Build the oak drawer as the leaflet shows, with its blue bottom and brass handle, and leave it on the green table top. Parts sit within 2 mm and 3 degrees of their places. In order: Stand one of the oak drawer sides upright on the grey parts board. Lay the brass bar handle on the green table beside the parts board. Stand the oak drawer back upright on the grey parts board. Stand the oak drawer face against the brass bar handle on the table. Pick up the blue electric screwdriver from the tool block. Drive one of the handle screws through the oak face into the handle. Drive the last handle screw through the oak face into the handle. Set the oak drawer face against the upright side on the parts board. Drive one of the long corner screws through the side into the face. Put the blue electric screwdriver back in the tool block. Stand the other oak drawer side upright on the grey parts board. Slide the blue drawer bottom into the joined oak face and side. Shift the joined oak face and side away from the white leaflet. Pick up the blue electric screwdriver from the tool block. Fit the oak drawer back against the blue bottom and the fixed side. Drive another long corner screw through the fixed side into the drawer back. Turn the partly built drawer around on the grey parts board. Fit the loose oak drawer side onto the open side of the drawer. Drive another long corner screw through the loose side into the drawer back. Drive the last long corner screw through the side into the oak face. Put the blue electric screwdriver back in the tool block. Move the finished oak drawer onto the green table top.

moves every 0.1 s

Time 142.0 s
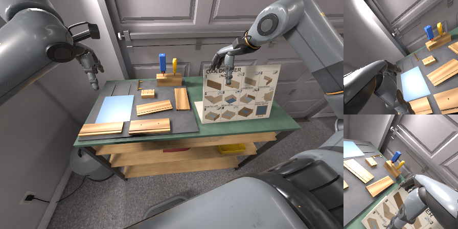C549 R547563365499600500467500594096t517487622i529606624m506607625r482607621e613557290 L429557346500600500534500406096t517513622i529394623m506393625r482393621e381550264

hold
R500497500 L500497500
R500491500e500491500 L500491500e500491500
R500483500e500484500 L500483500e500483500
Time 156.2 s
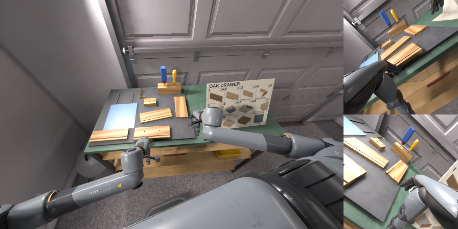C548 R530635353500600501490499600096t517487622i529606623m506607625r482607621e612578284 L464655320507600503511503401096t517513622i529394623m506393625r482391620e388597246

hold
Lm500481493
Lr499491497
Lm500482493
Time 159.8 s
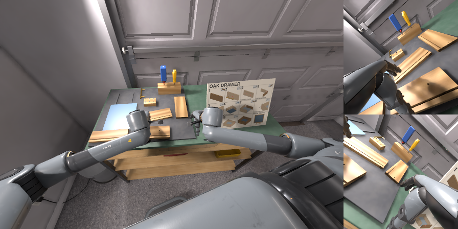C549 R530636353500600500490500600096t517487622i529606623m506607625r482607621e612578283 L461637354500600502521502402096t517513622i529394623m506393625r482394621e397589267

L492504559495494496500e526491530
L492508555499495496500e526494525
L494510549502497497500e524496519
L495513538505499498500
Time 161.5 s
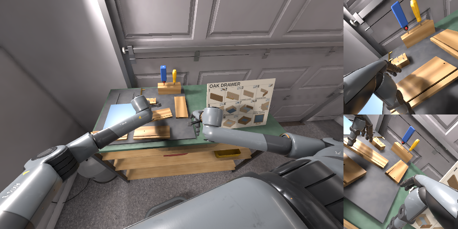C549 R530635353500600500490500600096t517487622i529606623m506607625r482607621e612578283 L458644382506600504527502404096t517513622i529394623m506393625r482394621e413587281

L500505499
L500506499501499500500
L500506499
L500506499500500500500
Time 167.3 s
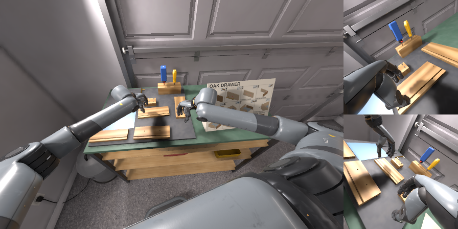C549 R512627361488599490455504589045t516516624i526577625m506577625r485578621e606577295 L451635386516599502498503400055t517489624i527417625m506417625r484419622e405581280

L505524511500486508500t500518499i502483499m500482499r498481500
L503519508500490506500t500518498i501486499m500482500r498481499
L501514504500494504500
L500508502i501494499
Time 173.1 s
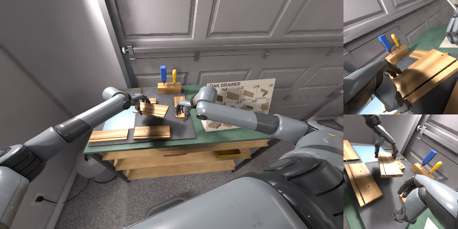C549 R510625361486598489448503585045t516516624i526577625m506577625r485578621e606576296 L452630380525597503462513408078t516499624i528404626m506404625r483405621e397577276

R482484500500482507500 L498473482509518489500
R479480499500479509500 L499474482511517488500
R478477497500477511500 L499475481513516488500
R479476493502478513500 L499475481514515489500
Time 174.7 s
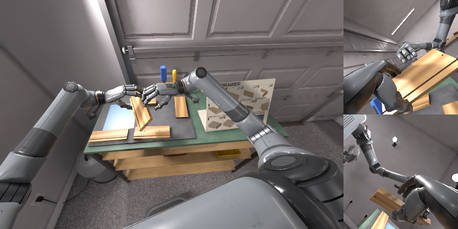C549 R473589346433571478434429476045t516516624i526577625m506577625r485577621e583595306 L452599360566571524433570476078t516499624i528404626m506404625r483405621e391589259

R488495500504492505500
hold
R500499499500499501500
R501500500
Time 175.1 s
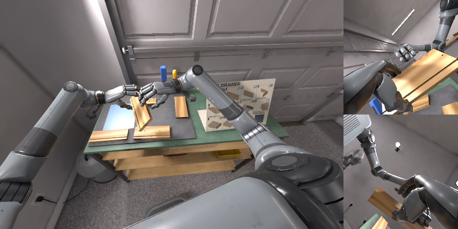C549 R471588346431569476438427471045t516516624i526577625m506577625r485577621e578596309 L452599360566571523433570476078t516499624i528404626m506404625r483405621e391589260

hold
R499501500
R498503500 L500500500i498527501r500509501
R496506499499499499500
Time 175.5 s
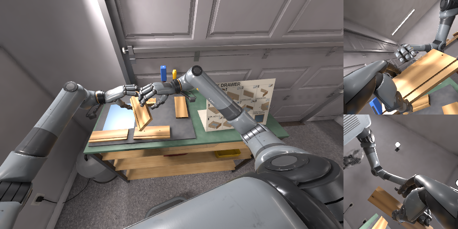C549 R470589346432569475438427471045t516516624i526577625m506577625r485577621e578597309 L452599360567571523433570476078t516499624i528404626m506404625r483405621e391589260

R492510498
R490512498t500505500i500495500m500495500r500495500
R489512497499499500500 Li498528501r500508500
R490510497t500505500i500495500m500495500r500495500
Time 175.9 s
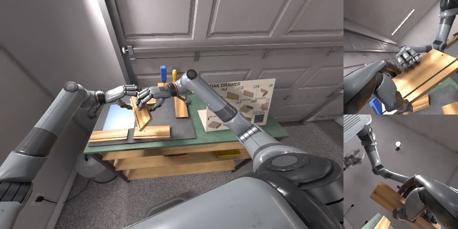C549 R466594345432569473438427471036t516520624i526572625m506573625r485573621e575598309 L452599360566571523433570476078t516499624i528404626m506404625r483405621e391589260

R492508497t501503500m500499500
R496505497t501510498i500494499m500497499
Rt501500500i500499500m500499500 Li498528500r500509501
R500500499t500499500i500501500
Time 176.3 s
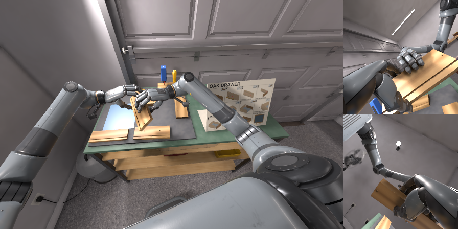C549 R465596345432569473438427471029t517525623i526569625m506571624r485572621e574599309 L452599360566571523433570476078t516499624i528404626m506405625r483405621e391589260

hold
hold
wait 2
R500498498
R500497497
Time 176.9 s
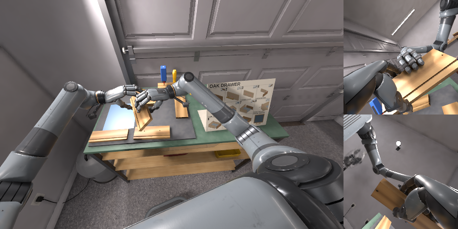C549 R464596344432569473438427471032t517523623i526571625m506571625r485572621e574599309 L452599360566571523433570476078t516499624i528404626m506405625r483405621e391589260

hold
Li498527501r500508501
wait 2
Rt500504500i500495500m500495500r500495500
Li498528500r500508500
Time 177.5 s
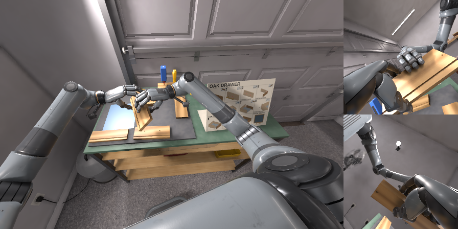C549 R464596344432569473438427471028t517524623i525569625m506569625r485569621e574599309 L452599360566571523433570476078t516499624i528404626m506404625r483405621e391589260

Rt500504500i500495500m500495500r500495500
Rt500504500i499495500m500495500r500495500
Ri500495500m500495500r500495500 Lt505447490i499527501r500508501
Rt500503500i499495500m500495500r500494500 Li499527501r500509501
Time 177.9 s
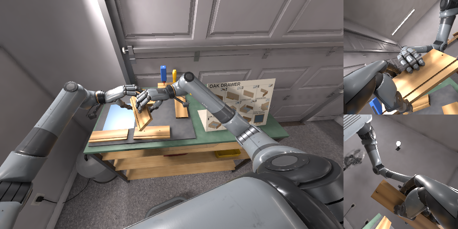C549 R464596344432569473438427471018t517528623i525563625m506563625r486564621e574599309 L452599360566571523433570476078t516499624i528404626m506405625r483405621e391589260

Rt500503500i499494500m500495500r500494500 Li499527501r500509501
Rt500504500i499494500m500495500r500494500 Li499527501r500508501
Rt500504500i499494500m500495500r501494500 Li499527500r499508500
Rt500499500i500499500m500497500r500499500 Li499527500r499508500
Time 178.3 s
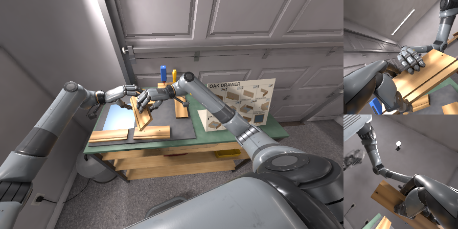C549 R464596344432569473438427471012t517529624i524557626m506558625r487557622e574599309 L452599360566571523433570477078t516499624i528404626m506405625r483405621e391589260

Rt502518494i499489495m500495497r500496498 Li499527500r499508500
Rt504536484i498480491m500491495r501494497 Li499527501r500509501
Rt507547473i498473485m500487492r501492497 Lt505448490i499527501r500509501
Rt507545474i498474486r501493497 Li499527501r500509501
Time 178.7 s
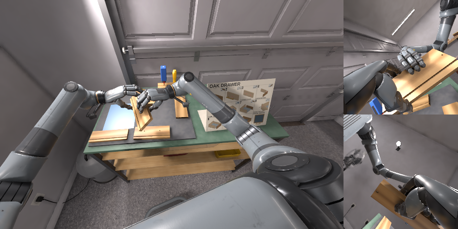C549 R464596344432569473438427471008t517532623i524556625m506557624r487557621e574599309 L452599360566571523433570476078t516499624i528404626m506404625r483405621e391589260

Rt507545474i498473485m500486493 Li499528501r499508501
Li499527501r499508501
Li499527501r499508501
Li499528500r499508500
Li499528500r499508500
Lt502473499i500514501m500509500r500504500
Lt500499500i500499500m500500501r500500501
Lt500501500m500499500r500499500
Lt500501500i500498500m500498500r500498500
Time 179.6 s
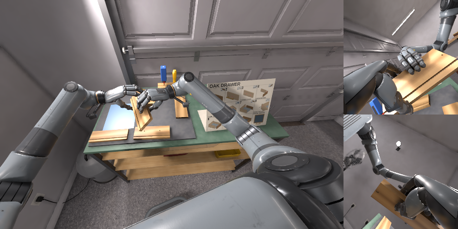C549 R464596344432569473438427471008t516532623i524556625m506557624r487557621e574599309 L452599360567571523433571476083t516502623i528402625m506403625r483404621e391589260

Lt500501500i500498500m500498499r500498500
Lt500501501i500498500m500497500r500497500
Lt500507499i500495499m500494500r499494500
hold
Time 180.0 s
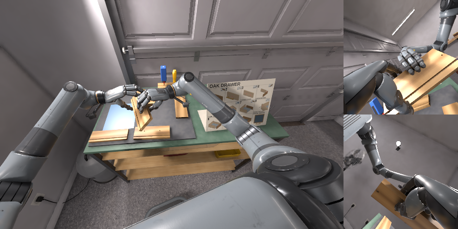C549 R464596344433569473437427471008t517532623i524556625m506557624r487556621e574599309 L452599360567571523433570476089t516505624i529399625m506400625r483400621e391589260

hold
Li500501500
Li500501500r500499500
hold
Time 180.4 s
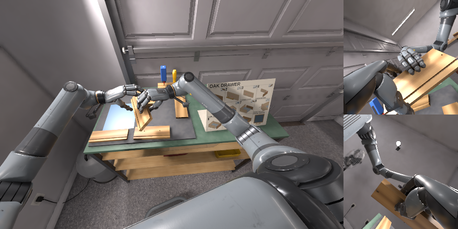C549 R464596344433569473437427471008t517532623i524556625m506557624r487556621e574599309 L452599360567571523433570476096t516510622i529398624m506396625r482397621e391589260

Li500499500
hold
hold
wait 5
R501500499501501499500 L497497499
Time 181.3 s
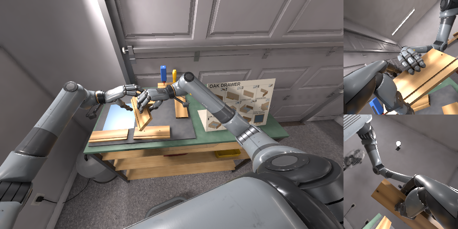C549 R464596344433569473437427471008t517532623i524556625m506557624r487556621e574599309 L452599360567571523433570476096t516510622i529397625m506396625r482396621e391589260

R502502499501502499500 L493493497
R504506499503506496500t508545474i498472485 L490488496
R508511498505511493500 L489487495501500500500
R512515500507517491500 L490488496
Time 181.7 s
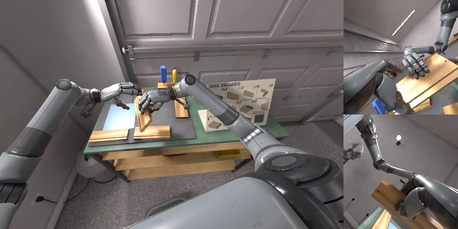C549 R466599344435574482431433475008t517532623i524557625m506556624r487556621e579598306 L448595358567571523433571477096t516510622i529397625m506396625r482396621e389588258

R515519504507523491500e538487482 L493492496
R516517510505526493500 L497495498
R515514515503526495500
R514510519499525497500
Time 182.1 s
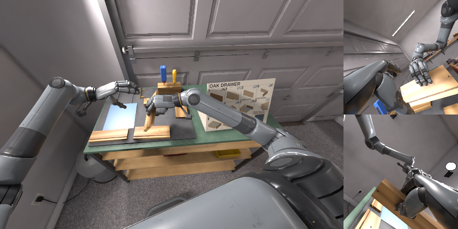C549 R472606349443581509418443498008t517532623i524557625m506556624r487556621e593593299 L446593358566571524433571477096t516510622i529397625m506396625r482396621e388587258

R513508520495524500500
R513507519493523501500e498521478
R513507517490524500500
R515507513488525498500
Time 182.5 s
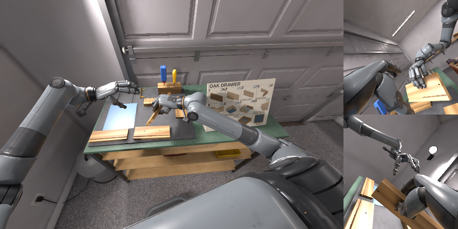C549 R478610357448583519423445532008t517532623i524557625m506556624r487556621e594599291 L446593358566571524433571477096t516510622i529397625m506396625r482396621e388587258

R517509508486526497500
R518512502485527495500
R520515495484528493500
R521517487485528490500
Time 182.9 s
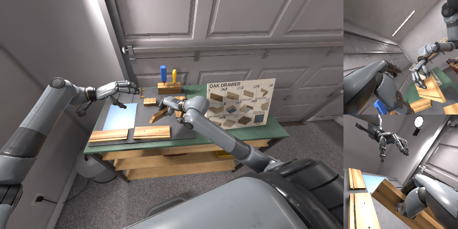C549 R487615358461590517440461570008t517532623i524557625m506556624r487556621e586611280 L446593358567571523433571477096t516510622i529397625m506396625r482396621e388587258

R522520480486527488500
R522522473487526487500
R522524469488526486500
R521526468489524485500
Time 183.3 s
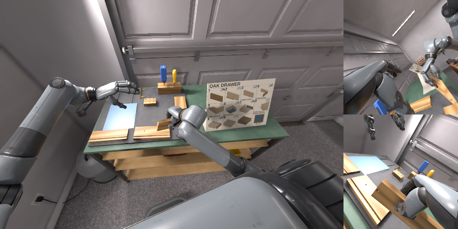C549 R497625348482598509467485593008t517532623i524557625m506556624r487556621e580617271 L446593358567571523433571477096t516510622i529397625m506396625r482396621e388587258

R518526469491520486500
R513525475493514489500
R509523483495510492500
R505517491497505495500 L500500500
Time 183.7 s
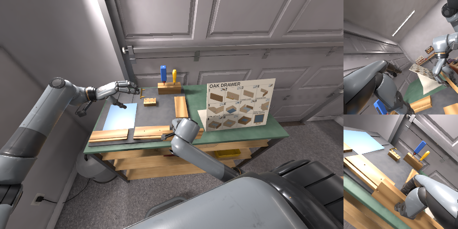C549 R503636338499600502488498599008t517532623i524557625m506556624r487556621e578620266 L446593358567571524433571477096t516510622i529397625m506396625r482396621e388587258

R502510497
R501505499
hold
hold
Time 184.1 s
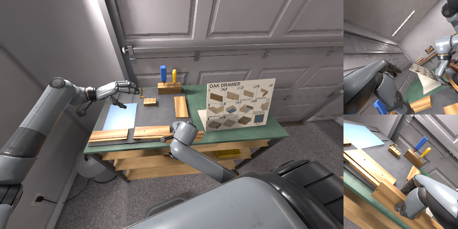C549 R504639337500600500489500599008t517532623i524557625m506556624r487556621e578620264 L446593358566571524433571477096t516510622i529397625m506396625r482396621e388587258

hold
R500500501
R499502502501498499500
R499504502501497498500
R500505502501497498500
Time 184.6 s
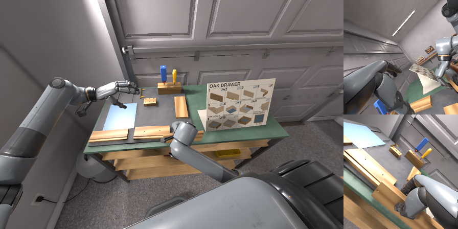C549 R504640337502600501487499599008t517532623i524557625m506556624r487556621e578619265 L446593358566571524433571477096t516510622i529397625m506396625r482396621e388587258

R501505501
R500505500
R500505500
R500505499
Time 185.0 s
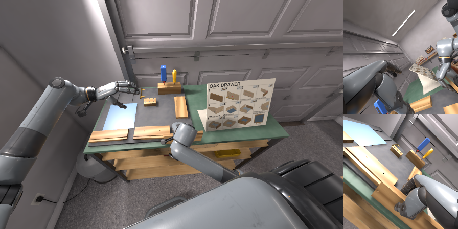C549 R504642338502600502486499599008t517532623i524557625m506556624r487556621e579619265 L446593358566571524433571477096t516510622i529397625m506396625r482396621e388587258

R500505499
R500505500
hold
hold
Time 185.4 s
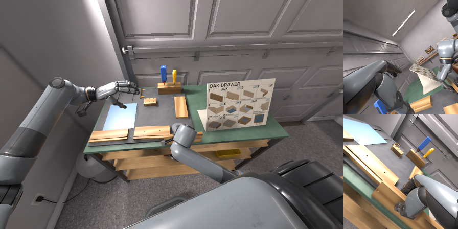C549 R504644338502600502486498599008t517532623i524557625m506556624r487556621e579619264 L446593358566571524433571477096t516510622i529397625m506396625r482396621e388587258

hold
Rt505535484i498478490m500490495r500495498 L495501499497497500500t501493501i500502500m500502500r500502500
Rt502513496i499492497m500496498r500498499 L489502496493494499500t501488501i499508500m500508500r501508500
Rt500499500i500501500m500501500r500501500 L480503492488490498500t500485501i499512500m500512500r501511500
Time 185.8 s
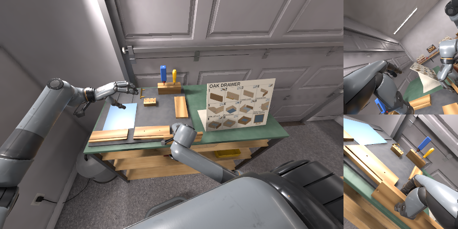C549 R504644338502600502486498599009t517532623i524557625m506557624r487556621e579619264 L444593357566572523434570471087t517503623i528401625m506399625r483399621e386587256

Rt500499500i500501500r500502500 L473504488484486497500t500487500i499511500m500512500r501511500e481490472
Rt500499500i500502500m500502500r500502500 L466505486481482497500t500487500i499511500m500512500r501511500e477484465
Rt500499500i500502500m500503500r500503500 L461506485479480497500t500485500i499511500m500512500r501511500e478481463
Rt500496500i501507500m500507500r499507500 L459506484479479497500t500485500i499511500m500512500r501511500e480477462
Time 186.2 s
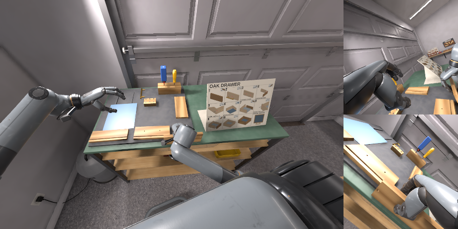C549 R504644338502600502486499599013t517529623i525559625m506558624r486558621e579619264 L432595352564574520446562442059t517489624i527414625m506413625r484412621e378581242

Rt500490500i501512500m500511500r499511500 L458506483480479497500t500489500i499511500m500512500r501512500e482472463
R500496500t500490500i501512500m500512500r499511500 L457507483480478497500t500492500i499512500m500512500r501512500e485469466
R500491500t500495500r499509500 L457507483481478497500t500499500i499508500m500510500r501512500e488466468
R500482500e499500508 L457507483482478498500t500498500i499506500m500505500r500506500e491463471
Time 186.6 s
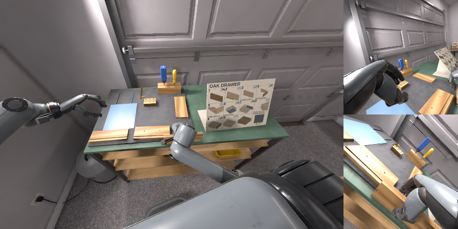C549 R504642338502600502486498599036t517520623i526572625m506572624r485571621e579619265 L411598344561577517477539411029t517475624i526430625m506430625r485429621e371568227

R500474500 L456507483482478499500t500498499i500503499r500504500e495463476
R500465500 L456507483483478499500t501487497i499508498m500503499e498464480
R500459501e488504518 L457507483483478499500t500499500i500502500m500501500e500465482
R500456500e484506524 L457508483483478499500t500494498i500505499m500503499e501469486
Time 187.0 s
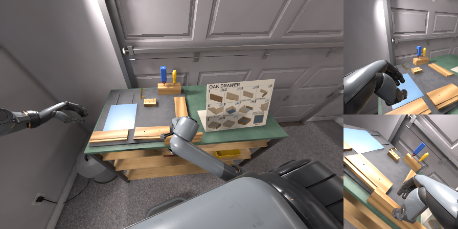C549 R504629338502600502486498599036t517520623i526573625m506573624r485573621e576619270 L392602336557580516509514401017t517468622i525436624m506433624r486433621e370553217

R500456500 L458507485484479500500t499505501i500497501m500500501
R500462501 L458507485485478500500
R500474500 L459509484485478500500
R500484500 L458509483484477501500
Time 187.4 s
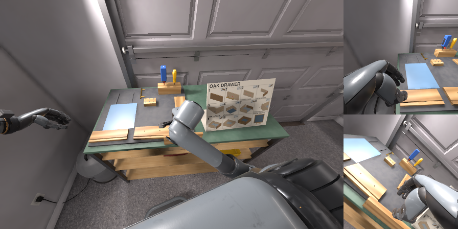C549 R504613338502600502486498599036t517520623i526573625m506573624r485573621e570620279 L374605329553584515540492409023t516472623i525433625m506433625r486433621e371543213

R500493500 L459509483484477502500m500500499
R500498500 L459510483485476502500
L460511483485476502500
L460512482485475503500
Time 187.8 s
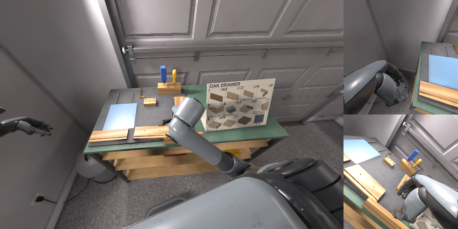C549 R504611338502600502486498599036t517520623i526573625m506573624r485573621e569620280 L358609322546588514566476429023t516473623i525433625m506433624r486433621e371541212

L461513483485474504500
L463514483485472504500
L464513483485471505500
L466515482486471505500
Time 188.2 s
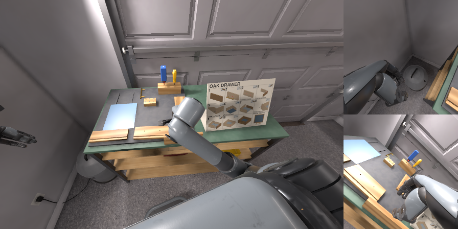C549 R504611338502600502485498599036t517520623i526573625m506573624r485573621e569620280 L339615313535593510591469472023t516473623i525433625m506433624r486433621e370545215

L469515483487471506500
L472516483487470506500
L474516484488469507500
L476517484490468507500
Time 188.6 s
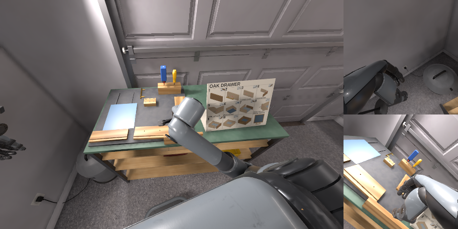C549 R504611338502600502485498599036t517520623i526573625m506573624r485573621e569620280 L325621306523597506595476520023t516473623i525433625m506433624r486433621e369553223

L479517485491468508500
L482518484492468508500e502517526
L484517485493468508500
L486516487494470508500
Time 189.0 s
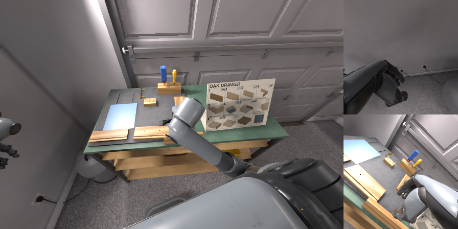C549 R504611338502600502485498599036t517520623i526573625m506573624r485573621e569620280 L316628298509600503576491564023t516473623i525433625m506433624r486433621e370560233

L489514489496473507500
L493511492498480505500
L496507494498487503500
L499503496499494502500
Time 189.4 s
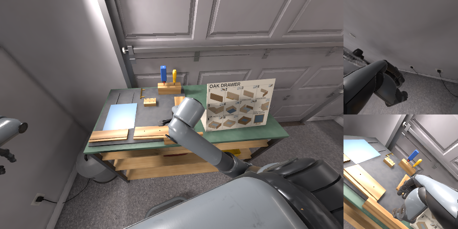C549 R504611338502600502485498599036t517520623i526573625m506573624r485573621e569620280 L312633294501600500553499585023t516473623i525433625m506433624r486433621e373566241

L500501499
hold
hold
B501500500
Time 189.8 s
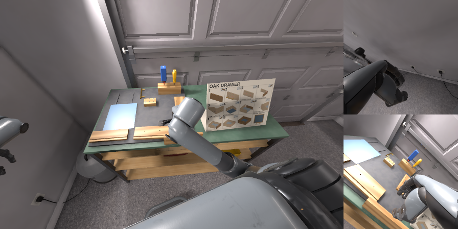C549 R504611338502600502485498599036t517520623i526573625m506573624r485573621e569620280 L312633294500600500552500585023t516473623i525433625m506433624r486433621e373566241

B509500500
B523500500
B539500500
B550500500
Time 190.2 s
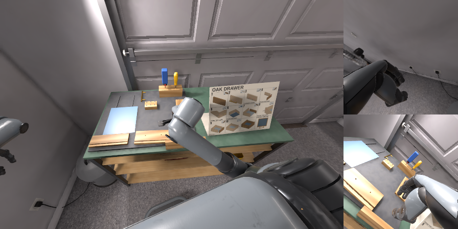C548 R504611338502600503485498599036t517520623i526573625m506573624r485573621e569620279 L311633295500600501552499585023t516473623i525433625m506433624r486433621e373566240

B554500500
B551500500
B543500500
B529500500
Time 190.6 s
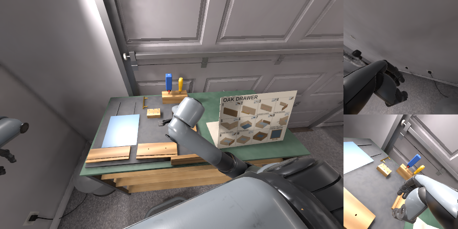C549 R504612337503600501485499599036t517520623i526573625m506573624r485573621e570620278 L312634294500600500552500585023t516473623i525433625m506433624r486433621e374566238

B513500500
B503500495
B499500486
B499500473
